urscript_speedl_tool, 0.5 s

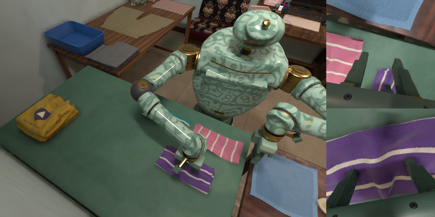R 129 768 304, 0 100 -1, -88 0 48, 80. L 378 630 297, -5 98 -17, -40 -18 -90, 41. Base. Camera 1541, 3 77 64, 100 -3 0

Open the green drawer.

speedl(in_tool([-0.001, -0.001, 0.000, 0.00, 0.00, 0.00]), a=5) # right
rq_move(114) # right
speedl(in_tool([0.000, 0.000, 0.000, 0.00, 0.00, 0.00]), a=5) # left
rq_move(160) # left
set_base([0.000, 0.000, 0.000])
